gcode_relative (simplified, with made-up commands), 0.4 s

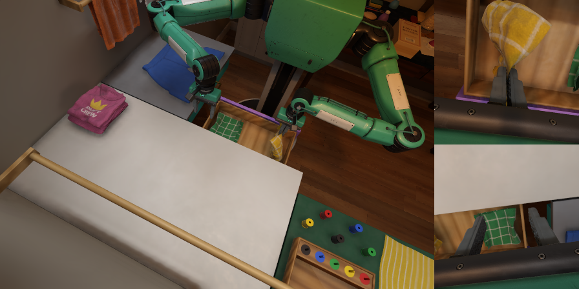R 559 -244 941, 11 5 -99, 1 -100 -5, 60. L 414 89 832, 7 0 -100, -1 -100 0, 3. Base. Camera 1071 -24 1664, -48 -13 -87, -41 91 9

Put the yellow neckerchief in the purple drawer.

T2 G91 G1 X-0.1 Y-7.0 Z-25.0 A0.2 B-0.1 C0.0 S0.0
